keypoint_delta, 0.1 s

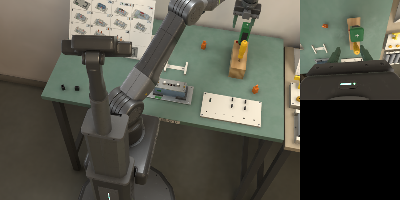R 441 1184 1303, -1 100 0, 97 1 -23, 62. Base. Camera 1432, 1 80 60, 100 -2 0

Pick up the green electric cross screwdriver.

R526500522501501501501500501 B500500500
